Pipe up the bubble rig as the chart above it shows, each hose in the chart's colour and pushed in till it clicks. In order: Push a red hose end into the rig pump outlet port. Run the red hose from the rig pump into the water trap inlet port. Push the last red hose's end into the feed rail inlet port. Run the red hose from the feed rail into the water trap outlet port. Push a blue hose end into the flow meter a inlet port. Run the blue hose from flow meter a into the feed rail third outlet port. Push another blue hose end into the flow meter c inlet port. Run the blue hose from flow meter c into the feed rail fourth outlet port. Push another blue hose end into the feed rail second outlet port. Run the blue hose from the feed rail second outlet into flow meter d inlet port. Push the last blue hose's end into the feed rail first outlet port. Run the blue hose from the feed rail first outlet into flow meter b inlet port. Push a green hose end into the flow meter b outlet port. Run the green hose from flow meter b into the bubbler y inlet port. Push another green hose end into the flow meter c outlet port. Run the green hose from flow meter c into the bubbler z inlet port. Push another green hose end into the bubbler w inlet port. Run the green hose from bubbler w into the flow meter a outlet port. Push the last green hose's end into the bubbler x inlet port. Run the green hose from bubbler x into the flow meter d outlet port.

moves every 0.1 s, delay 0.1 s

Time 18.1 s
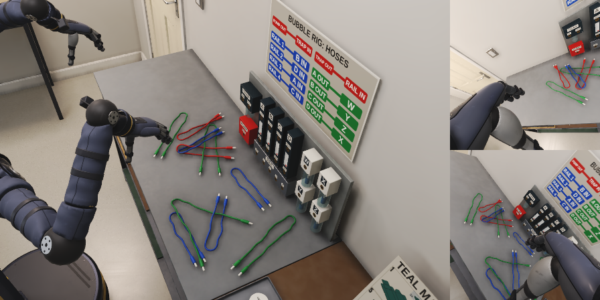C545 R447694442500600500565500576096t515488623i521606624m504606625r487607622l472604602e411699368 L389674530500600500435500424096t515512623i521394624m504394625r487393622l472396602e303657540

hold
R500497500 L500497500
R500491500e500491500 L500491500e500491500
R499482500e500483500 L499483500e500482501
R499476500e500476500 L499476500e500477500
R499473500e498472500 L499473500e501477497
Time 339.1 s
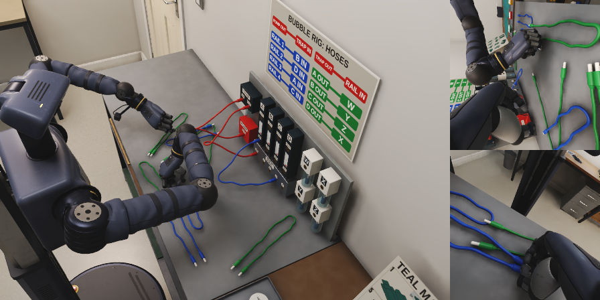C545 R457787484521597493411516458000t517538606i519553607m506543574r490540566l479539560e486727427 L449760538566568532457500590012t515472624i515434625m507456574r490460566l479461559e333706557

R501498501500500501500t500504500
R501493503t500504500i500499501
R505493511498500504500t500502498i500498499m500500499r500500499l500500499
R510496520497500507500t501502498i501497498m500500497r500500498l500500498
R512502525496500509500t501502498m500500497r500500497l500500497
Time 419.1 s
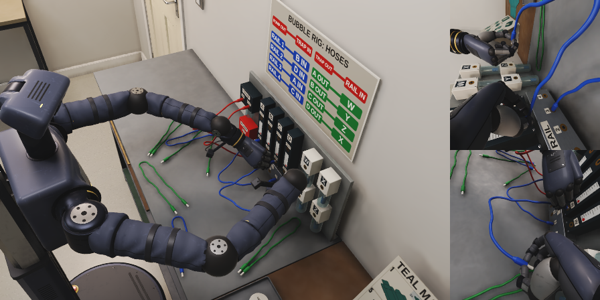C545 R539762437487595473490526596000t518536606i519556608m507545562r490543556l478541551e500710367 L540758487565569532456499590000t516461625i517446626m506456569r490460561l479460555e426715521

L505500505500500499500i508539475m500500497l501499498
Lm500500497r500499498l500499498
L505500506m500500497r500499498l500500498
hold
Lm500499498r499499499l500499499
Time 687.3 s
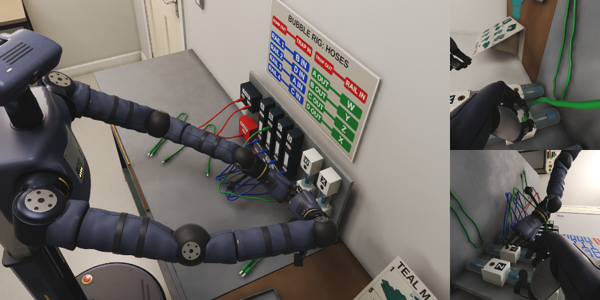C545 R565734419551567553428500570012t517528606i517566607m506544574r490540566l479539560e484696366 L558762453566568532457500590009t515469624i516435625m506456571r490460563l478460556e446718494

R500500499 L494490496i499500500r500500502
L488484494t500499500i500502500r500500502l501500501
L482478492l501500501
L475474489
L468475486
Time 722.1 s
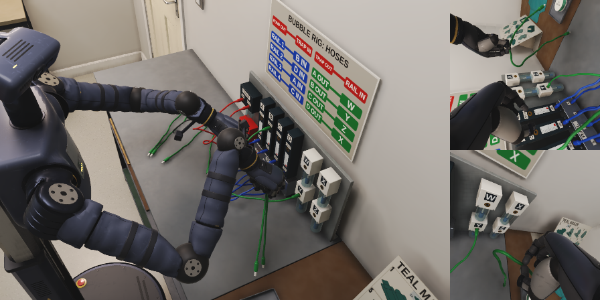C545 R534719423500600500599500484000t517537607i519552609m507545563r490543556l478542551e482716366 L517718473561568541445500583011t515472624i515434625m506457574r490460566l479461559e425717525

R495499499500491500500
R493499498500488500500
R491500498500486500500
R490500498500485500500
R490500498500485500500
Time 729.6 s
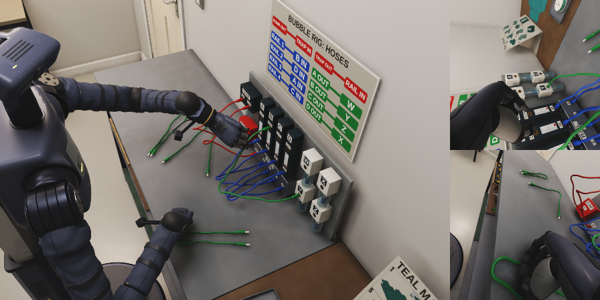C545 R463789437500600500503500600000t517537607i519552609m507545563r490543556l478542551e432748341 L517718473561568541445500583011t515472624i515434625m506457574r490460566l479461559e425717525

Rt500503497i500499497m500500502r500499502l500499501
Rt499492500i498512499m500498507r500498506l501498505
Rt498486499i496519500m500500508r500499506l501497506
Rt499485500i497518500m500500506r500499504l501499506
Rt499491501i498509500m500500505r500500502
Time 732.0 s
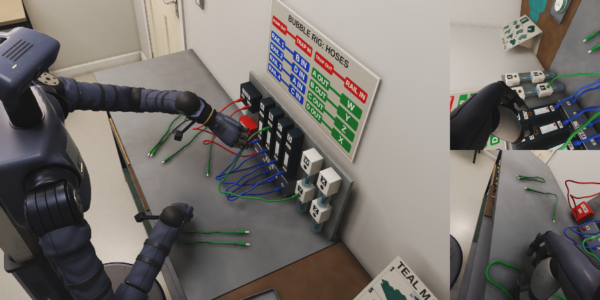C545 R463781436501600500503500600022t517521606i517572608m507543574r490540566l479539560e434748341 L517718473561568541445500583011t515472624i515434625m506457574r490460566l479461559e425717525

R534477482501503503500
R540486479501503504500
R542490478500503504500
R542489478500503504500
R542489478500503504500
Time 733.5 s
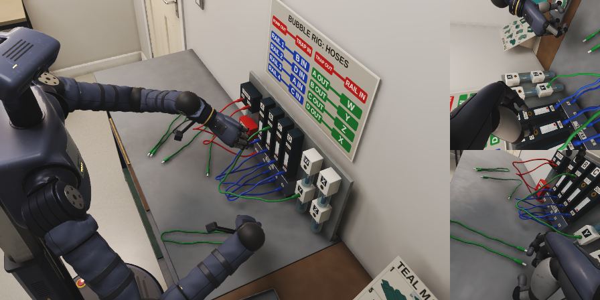C545 R512762411484599503516500599022t517521606i517572608m507543574r490540566l479539560e459732339 L517718473561568541445500583011t515472624i515434625m506457574r490460566l479461559e425717525

hold
R501502501t501505500i501495500
R505507505500499500500
R511514510500498500500i501495500
R517522516500497500500t500502500i500497500
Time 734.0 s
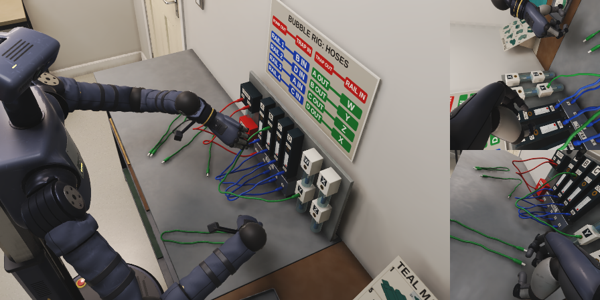C545 R514764412484599503515500599016t517525607i517568608m507543574r490540566l479539560e459732340 L517717473561568541445500583011t515472624i515434625m506457574r490460566l479461559e425717525

R521527519500497499500
R520527519500497499500t500502500
R517523516t500500499i501497499
R513517511500499500500t500503498i501495498m500500498r500501498l500500498
R508511507500499499500t500501500i500499500m499500500r500501500l501500500
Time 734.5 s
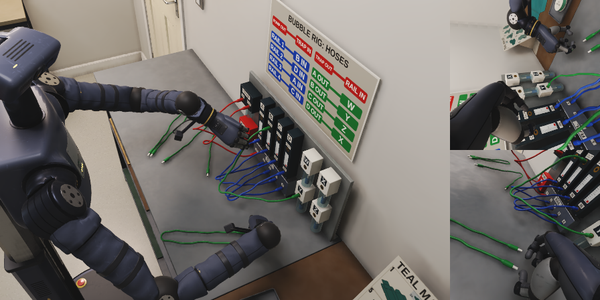C545 R524777421484599502510500599011t517528606i518564607m507543574r490540566l479539559e465734353 L517718473561568541445500583011t515472624i515434625m506457574r490460566l479461559e425717525

R504504503500499499500i499502501m500500501r500500501l500500501
Rl500500501
hold
hold
R496504501t500501500i500499500
R492510501t500503499i500497499m500500499r500500499l500500499
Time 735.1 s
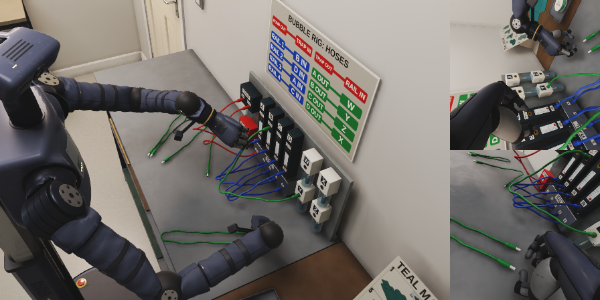C545 R525779422484599502509500600011t517529606i517565608m507543574r490540566l479539560e467733357 L517718473561568541445500583011t515472624i515434625m506457574r490460566l479461559e425717525

R488516501t501500500i500499500m499500500r499500500l501500500
R487519501500499500500t500500501r500500501
R490519501t500499500m500500501r500500501
R496517501
R499512501
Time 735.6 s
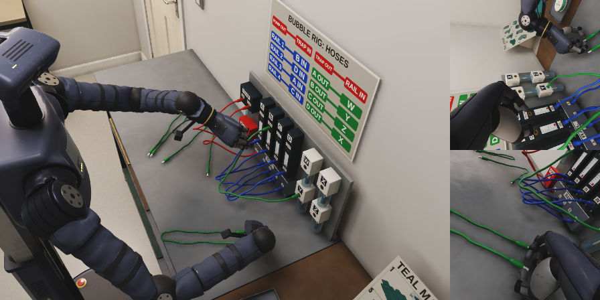C545 R520787423484599501508500600009t518530607i518564608m506543574r490540566l479539560e463737356 L517718473561568541445500583011t515472624i515434625m506457574r490460566l479461559e425717525

R499507500
hold
hold
hold
hold
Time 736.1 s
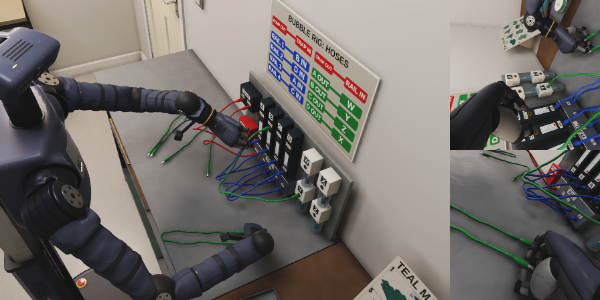C545 R520790423484599502508500600009t518529606i518564608m506543574r490540566l479539560e462738356 L517718473561568541445500583011t515472624i515434625m506457574r490460566l479461559e425717525

Rt500504500i501495500
hold
Rt500504500i501495500
Ri500495500
Rt500502500i500495500
Rt500498500i500499500
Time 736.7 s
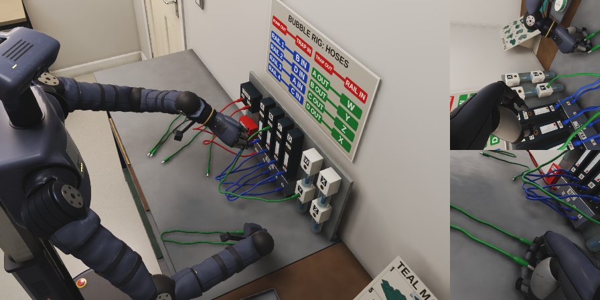C545 R520790423484599502508500600002t518534606i518558608m506543575r490540566l479539560e462738356 L517718473561568541445500583011t515472624i515434625m506457574r490460566l479461559e425717525

Rt500501498i500498498m500500498r500500498l500500499
Rt501504497i501496497m500500497r500500497l500500497
Rm500500497r500500497
Rt500505499i501495498m500500497r500500497l501500497
Rm500500497r500500497
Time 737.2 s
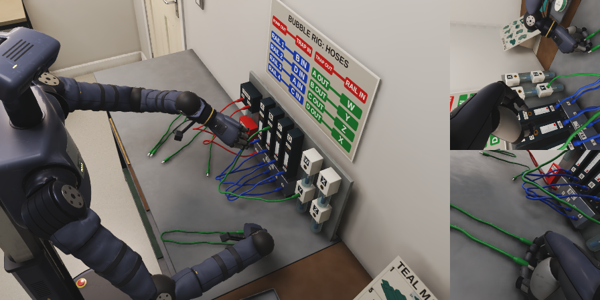C545 R520790423484599501508500600000t518535605i519557607m506543571r490540563l479539557e462738356 L517718473561568541445500583011t515472624i515434625m506457574r490460566l479461559e425717525

Rm500500497r500500497l501501498
Ri501495498m500500497r500500497l500500498
Rt501505498m500500497l500500498
R500497500m500500497r500501497l500500498
R500490500
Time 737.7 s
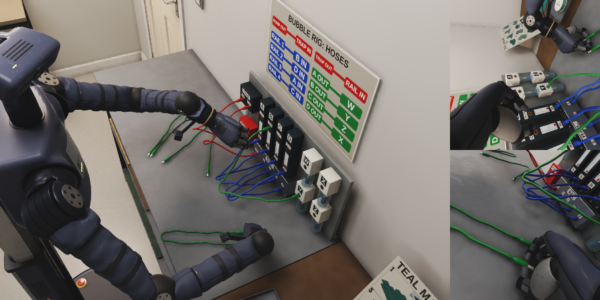C545 R520790423484599501508500600000t518535606i519556608m507543566r490540559l479539553e462738356 L517718473561568541445500583011t515472624i515434625m506457574r490460566l479461559e425717525

R500484500t501506498i501494497m500501497l500501499
R500482500
R500486500r499501499l500501499
R500493500
R500498500
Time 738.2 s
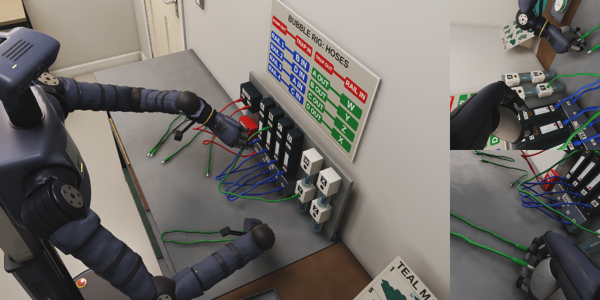C545 R520783423485599501508500600001t518535606i519556608m507544563r490541557l478541552e463736355 L517718473561568541445500583011t515472624i515434625m506457574r490460566l479461559e425717525

Rm500501500r500502499l500501499
hold
R500500497500501500500t501510495i502490495m500500501r500501500l500500501 L497501498
R501501491500503500500t501515492i502486491l500500501 L492503494500501500500
R502502483500505500500i501486491 L485506488500503500500
R503502475500507500500t502516492i500485491m500500499l501500499 L478509483500504500500
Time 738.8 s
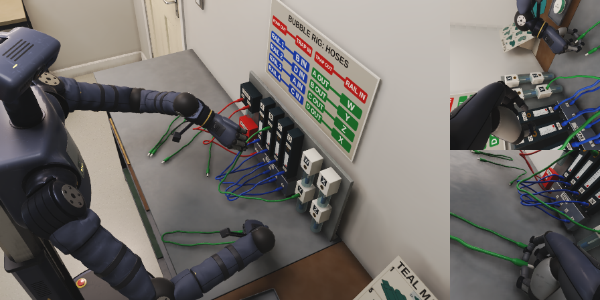C545 R520783420484599502511500599000t517535606i521555608m507545564r490543557l478542552e462736353 L515719471561568540446500584011t515472624i515434625m506457574r490460566l479461559e425717525

R503501470500509500500r500500499 L471513478500505500500
R503502470500509500500 L464516473500507500500
R503502475500508500500 L462519470500508500500
R502501482500506500500 L463521469500508500500
R501500490 L467526470500509500500
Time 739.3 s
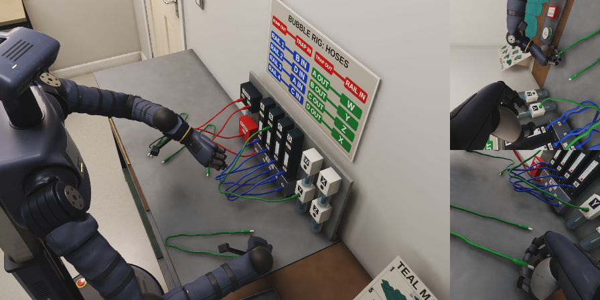C545 R522784406485599504526500597000t517536606i519555608m507545563r490543556l478542551e457736344 L498727457566568532456500590011t515472624i515434625m506457574r490460566l479461559e419725524

R501501496 L472531470500510501500
L479537473500511501500
L488542476500512500500
L499546481500512500500
L510547487499511500500
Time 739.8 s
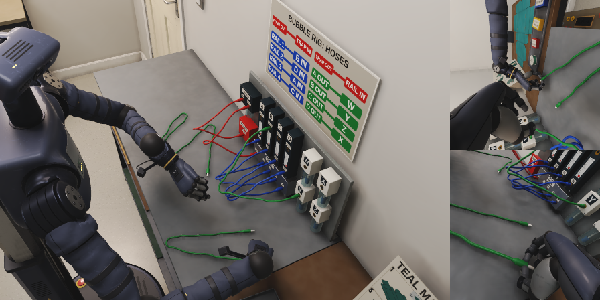C545 R523784404485599504527500596000t517536606i519555608m507545563r490543556l478542551e457736342 L487746442571568519475500597011t515472624i515434625m506457574r490460566l479461559e411734522

L520547492499511500500
L527545497500510500500
Rt504515491 L528539500500509500500
L525532501500507500500
L519523501499505500500
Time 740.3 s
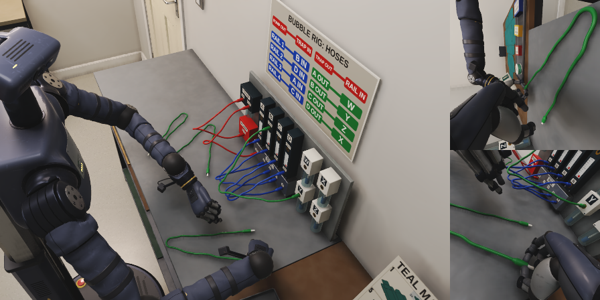C545 R523784405485599504527500596000t518536606i519555608m507545563r490543556l478542551e457736342 L499769438573568506492500600011t515472624i515434625m506457574r490460566l479461559e412734521

L513516501499504500500
L507509501
L503503501
hold
hold
hold
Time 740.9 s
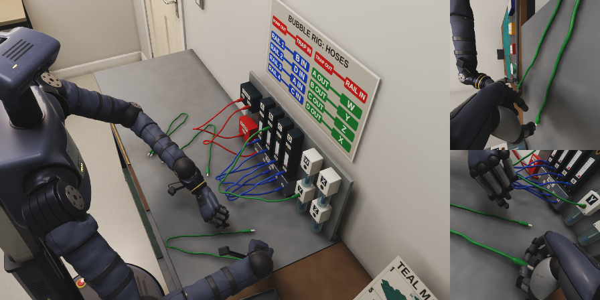C545 R522784405485599504527500596000t518535606i519555608m507545563r490543556l478542551e457736342 L504775438573568502497500600011t515472624i515434625m506457574r490460566l479461559e417730520

L504502498500499500500t500497499i500503499
L509504497500498500500t501491498i502509498m500500498r500500498l500500499
L514507495500497500500t500496499i501504499m500499500r500500499l500501500
L519510494500496500500t500491498i501509498m500500498r500500498l500500499
L524512493500495500500t500505501i499495501m500500501r500500501l500500501
L525514493500495500500t500506502i499494502
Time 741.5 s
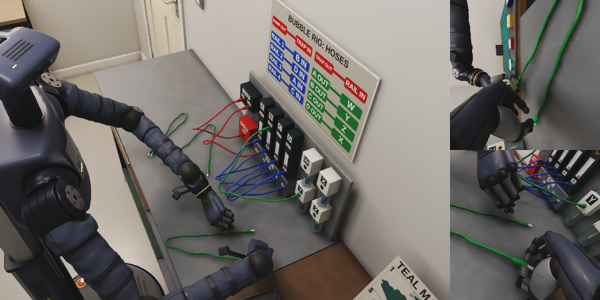C545 R523784405485599504527500596000t518535606i519555608m507545563r490543556l478542551e457736342 L511779436573568506492500600000t515464622i516443623m507457573r490460564l479461558e421732512

L520514495
L513513498
L507509501500499500500
L503506501
hold
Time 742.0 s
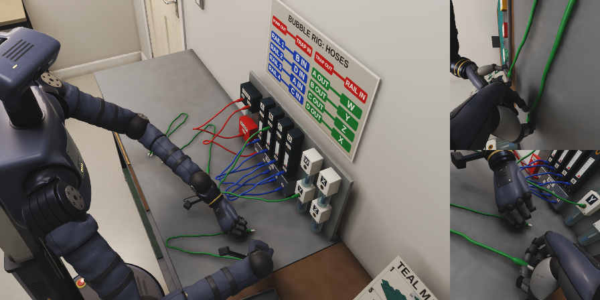C545 R523784404485599504527500596000t518535606i519555608m507545563r490543556l478542551e457736342 L519785435572568509488500599010t515471625i515436626m507457574r490460566l479461559e425731505

hold
hold
hold
Lt500494500i500505500
Lt500493500
Lt501493500i501506500
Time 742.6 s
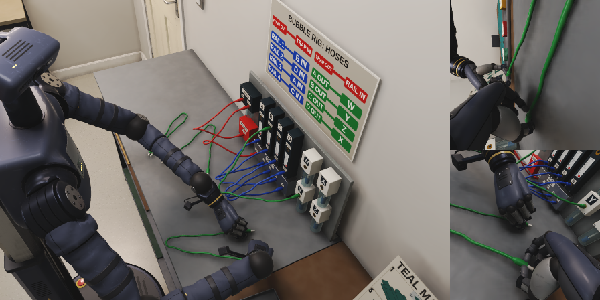C545 R522784404485599504527500596000t518535606i519555608m507545563r490543556l478542551e457736342 L519786435573568509487500599005t514467625i515438626m507457574r490460566l479461559e425731505

Lt501494500i501507500
Lt500494499i501508499
Lt500497499i501505499
Lt501493498i502509497m500500499r500500499l500500499
Lt501489496i502513495m500500497r500500497l501500497
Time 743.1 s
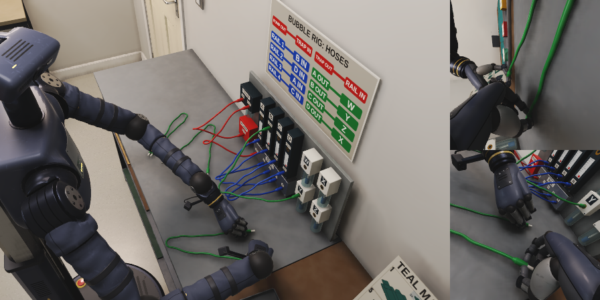C545 R522784404485599504527500596000t518535606i519555608m507545563r490543556l478542551e457736342 L519786435573568509487501599000t515463625i516441627m507457574r490460566l479461559e425731505

Lt501488496i502514495
Lm500500497r500500497l501499497
Lt502489496m500500497r500500497
Lm500500497r500500497l500500498
Lm500500497r500500497l500500498
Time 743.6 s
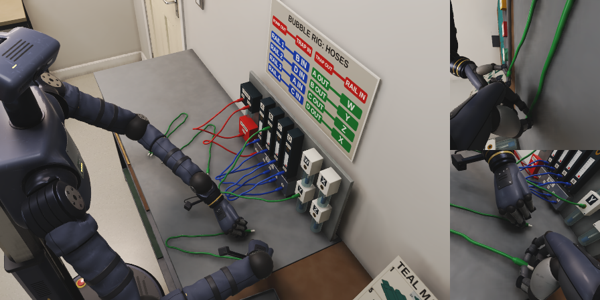C545 R522784404485599504527500596000t518535606i519555608m507545563r490543556l478542551e457736342 L519786435573568509487501599000t515463624i516442626m507456569r490460561l479460555e425731505

hold
Lm500500497r500499497l500499498
hold
Lm500500497l500499498
Lt502486495i503515494m500499498r499499499
L500500501t503478491i505524490r499498499
L500498501t504473488i506528486
L500495501t504473488i506528486m500500499
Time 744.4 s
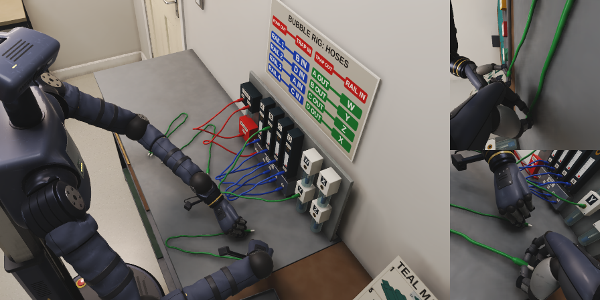C545 R522784404485599504527500596000t518535606i519555608m507545563r490543556l478542551e457736342 L519786435572568509487500599000t515462624i516442626m507455564r490458556l478459551e425731505

L500492500t503479492i504521491r500499499
L500490500t502487495i502513495l500499499
L500489500
L500492500
hold
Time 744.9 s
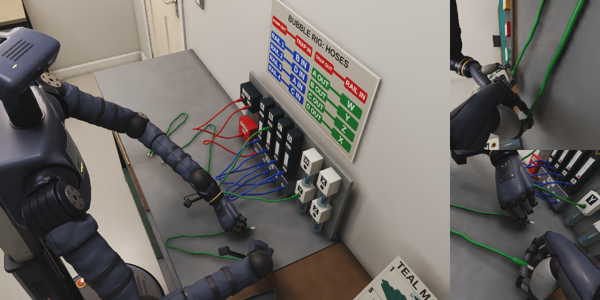C545 R522784405485599504527500596000t518535606i519555608m507545563r490543556l478542551e457736342 L519782435572568509487500599000t515463624i516442626m507455563r490457556l478458550e425731506

hold
hold
R501494504499499500500 L499493499
R504487509498498500500 L498484498500499500500
R507478515497496501500 L498474497500497499500
